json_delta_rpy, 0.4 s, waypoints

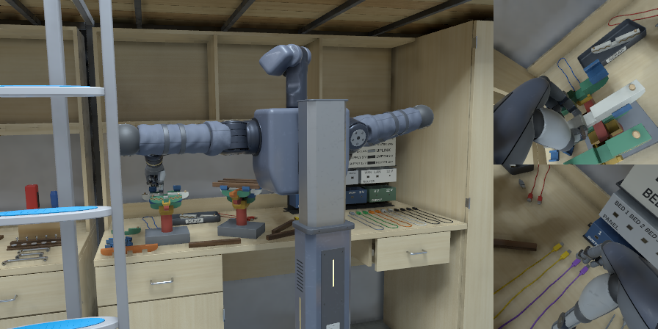R 383 -326 156, -18 20 -96, 96 26 -12, 96, tips 15 -12 123, 21 106 124, 4 106 125, -13 107 122, -28 104 102. L 424 401 195, -1 -4 -100, -99 14 1, 6, tips 15 -31 124, 15 -60 126, 6 -45 64, -10 -42 57, -22 -41 52. Base. Camera -1149 638 478, 93 -35 -11, -36 -93 -2

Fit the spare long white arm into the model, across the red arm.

{"right": {"position": {"x": -0.1, "y": 0.0, "z": 0.0}, "thumb": {"thumb_x": 0.0, "thumb_y": 0.1, "thumb_z": 0.0}}, "left": {"position": {"x": -0.1, "y": -0.1, "z": 0.2}, "grip": 0.14, "thumb": {"thumb_x": 0.0, "thumb_y": 5.2, "thumb_z": 0.1}, "index": {"index_x": -1.0, "index_y": -5.4, "index_z": 0.1}, "middle": {"middle_x": -0.1, "middle_y": 0.5, "middle_z": 0.1}, "ring": {"ring_x": -0.1, "ring_y": -0.3, "ring_z": -0.1}, "little": {"little_x": 0.5, "little_y": 0.3, "little_z": 0.6}}}
